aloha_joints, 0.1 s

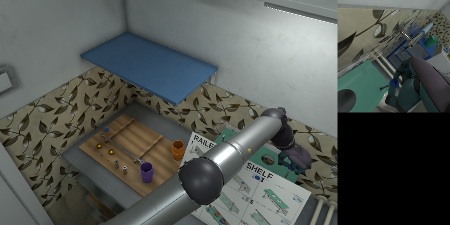R joints 30 59 31 44 -63 69 76, 710 -308 1074, 0 0 -100, 27 -96 0, 9, tips 18 30 107, 18 63 108, 6 45 63, -10 43 55, -22 42 51. Torso joints 742. Base. Camera 24 -288 1834, 59 44 -68, 60 -80 0
[0.527, 1.038, 0.550, 0.774, -1.101, 1.198, 1.319, 0.10, 0.018, 0.030, 0.107, 0.018, 0.063, 0.108, 0.006, 0.045, 0.063, -0.010, 0.043, 0.055, -0.022, 0.042, 0.051, 0.742, 0.000, 0.000, 0.000]

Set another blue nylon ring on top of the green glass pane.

[0.526, 1.043, 0.545, 0.780, -1.104, 1.189, 1.327, 0.00, 0.018, 0.033, 0.105, 0.018, 0.058, 0.106, 0.006, 0.045, 0.063, -0.010, 0.044, 0.055, -0.021, 0.042, 0.051, 0.742, 0.000, 0.000, 0.000]
